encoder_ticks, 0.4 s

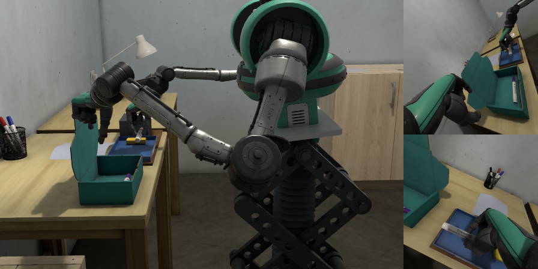R joints -4 57 1 118 57 -59 29, 446 -286 89, -6 30 -95, 100 1 -6, 5, tips 15 31 124, 16 58 125, 7 44 66, -10 41 59, -21 40 53. L joints 21 39 -4 117 76 -71 -28, 486 166 217, 19 -28 -94, -54 77 -34, 30, tips 15 -15 125, 16 -78 125, 6 -44 74, -10 -40 66, -22 -39 59. Torso joints 252. Base. Camera 223 1298 520, 1 -96 -27, -100 0 -2
2002,2692,2061,3396,2692,1373,2375,5,15,31,124,16,58,125,7,44,66,-10,41,59,-21,40,53,2293,2496,1999,3378,2908,1237,1729,30,15,-15,125,16,-78,125,6,-44,74,-10,-40,66,-22,-39,59,252,0,0,2048

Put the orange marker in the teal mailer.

2168,2602,1884,3454,2530,1283,2517,0,16,37,123,16,53,123,6,44,66,-10,42,58,-21,41,53,2292,2497,2000,3378,2908,1238,1729,31,15,-15,125,16,-78,125,6,-44,74,-10,-40,65,-21,-39,59,252,0,0,2048
